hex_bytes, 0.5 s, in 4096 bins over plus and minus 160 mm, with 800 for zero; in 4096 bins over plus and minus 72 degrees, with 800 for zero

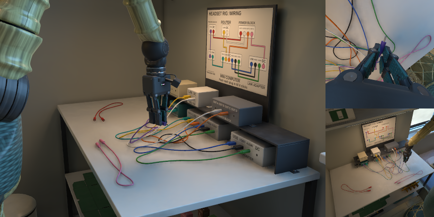R -18 326 1097, 3 100 -1, -71 1 -71, 10. Camera 464, 0 26 97, 100 1 0

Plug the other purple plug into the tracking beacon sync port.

2EB4D56C48067FC66AFFF
